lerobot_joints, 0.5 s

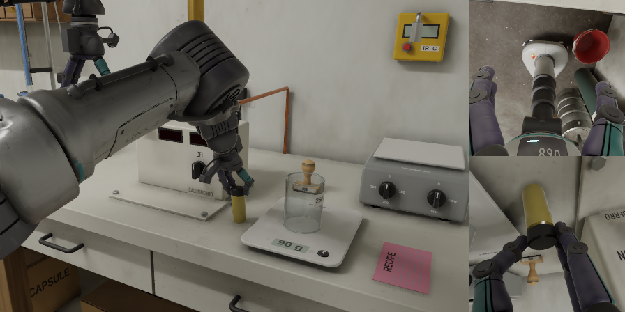R joints 110 15 40 65 -72 -40 -38, 516 -144 889, 48 0 -88, 10 99 5, 21, tips 0 -21 96, 8 12 104, -8 11 104. L joints 129 9 77 76 128 94 -26, 326 9 1072, 0 0 -100, 0 -100 0, 83, tips 0 50 96, 8 -49 97, -8 -49 97. Torso joints 283. Camera -114 -459 1169, 85 43 -29, 46 -89 1
{"right_j1.pos": 110.0, "right_j2.pos": 15.2, "right_j3.pos": 40.1, "right_j4.pos": 65.0, "right_j5.pos": -71.6, "right_j6.pos": -39.8, "right_j7.pos": -38.3, "right_grip.pos": 26, "right_thumb_x.pos": 0.0, "right_thumb_y.pos": -21.2, "right_thumb_z.pos": 95.9, "right_index_x.pos": 7.6, "right_index_y.pos": 12.1, "right_index_z.pos": 103.6, "right_middle_x.pos": -7.6, "right_middle_y.pos": 10.9, "right_middle_z.pos": 103.6, "left_j1.pos": 128.8, "left_j2.pos": 9.0, "left_j3.pos": 77.2, "left_j4.pos": 75.7, "left_j5.pos": 128.4, "left_j6.pos": 94.5, "left_j7.pos": -26.1, "left_grip.pos": 100, "left_thumb_x.pos": 0.0, "left_thumb_y.pos": 50.0, "left_thumb_z.pos": 96.0, "left_index_x.pos": 7.6, "left_index_y.pos": -49.3, "left_index_z.pos": 96.7, "left_middle_x.pos": -7.6, "left_middle_y.pos": -49.3, "left_middle_z.pos": 96.7, "t1.pos": 283.2}

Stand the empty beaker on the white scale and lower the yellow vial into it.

{"right_j1.pos": 111.9, "right_j2.pos": 15.5, "right_j3.pos": 40.7, "right_j4.pos": 65.3, "right_j5.pos": -70.4, "right_j6.pos": -41.6, "right_j7.pos": -39.4, "right_grip.pos": 7, "right_thumb_x.pos": 0.0, "right_thumb_y.pos": -12.9, "right_thumb_z.pos": 94.1, "right_index_x.pos": 9.6, "right_index_y.pos": 7.1, "right_index_z.pos": 102.6, "right_middle_x.pos": -9.6, "right_middle_y.pos": 5.9, "right_middle_z.pos": 102.7, "left_j1.pos": 128.8, "left_j2.pos": 9.0, "left_j3.pos": 77.2, "left_j4.pos": 75.8, "left_j5.pos": 128.4, "left_j6.pos": 94.4, "left_j7.pos": -26.1, "left_grip.pos": 100, "left_thumb_x.pos": 0.0, "left_thumb_y.pos": 50.0, "left_thumb_z.pos": 96.0, "left_index_x.pos": 7.6, "left_index_y.pos": -49.3, "left_index_z.pos": 96.7, "left_middle_x.pos": -7.6, "left_middle_y.pos": -49.3, "left_middle_z.pos": 96.7, "t1.pos": 283.2}
